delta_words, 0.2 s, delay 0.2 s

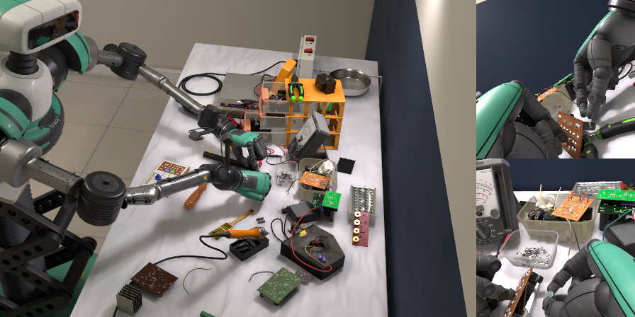R 100 1159 1448, 11 72 68, 99 0 -17, 0, tips 15 36 124, 16 56 126, 6 44 68, -10 41 61, -21 40 55. L 96 1154 1510, 47 75 -47, -60 66 45, 0, tips 21 -44 80, 18 -45 124, 6 -43 74, -10 -40 66, -22 -38 60. Base. Camera 1181, 2 59 80, 100 -4 0

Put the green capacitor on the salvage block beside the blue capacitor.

R left 2 up 19 near 16 tipaway 0t502505499i500496498m500500500r500500499l500500500 L right 0t500500500i500498500m500501500r500500500l500500500
